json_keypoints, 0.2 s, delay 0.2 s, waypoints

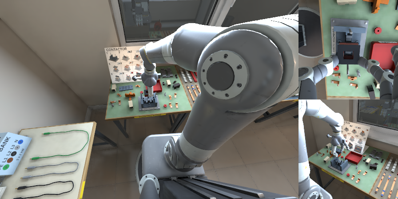R 452 125 158, 2 1 -100, 100 6 2, 39, tips 0 -32 175, 30 98 175, 0 30 177, -30 95 177. Base. Head -3 56. Camera 11 152 703, 56 -3 -83, -6 -100 0
{"arm": {"points": [449.6, 124.0, 278.0, 422.1, 122.9, 157.6, 480.9, 126.6, 158.5], "thumb": [0.0, -32.2, 175.1], "index": [30.3, 98.3, 175.4], "middle": [0.0, 30.1, 177.3], "ring": [-30.3, 95.0, 176.7]}, "base": [0.0, 0.0, 0.000], "head": [-0.060, 0.974]}

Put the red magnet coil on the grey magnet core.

{"arm": {"points": [452.0, 116.8, 208.8, 431.5, 115.7, 88.5, 476.1, 117.4, 89.2], "thumb": [0.0, -5.6, 165.4], "index": [30.3, 98.2, 175.5], "middle": [0.0, -10.7, 159.4], "ring": [-30.3, 94.9, 176.8]}}
